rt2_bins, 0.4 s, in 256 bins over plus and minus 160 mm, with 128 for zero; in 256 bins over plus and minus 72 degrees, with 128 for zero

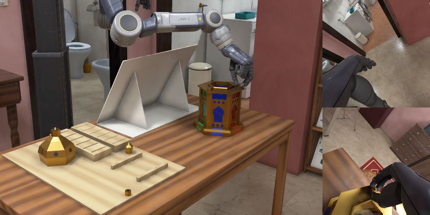R 598 -276 176, -1 0 -100, 91 -42 -1, 6, tips 14 36 124, 24 58 126, 6 56 126, -10 42 56, -22 42 51. L 243 548 355, 0 0 -100, -50 -86 0, 96, tips 15 12 123, 21 -106 124, 4 -106 125, -13 -107 122, -28 -104 102. Base. Camera 284 -1621 553, 3 94 -33, 100 -3 1

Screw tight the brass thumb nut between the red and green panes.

0 129 128 128 128 127 42 255 128 128 128 128 128 128 128 128 128 128 129 127 128 128 128 128 129 128 128 128 128 0 128 128 128 128 128 128 128 128 128 128 128 128 128 128 128 128 128 128
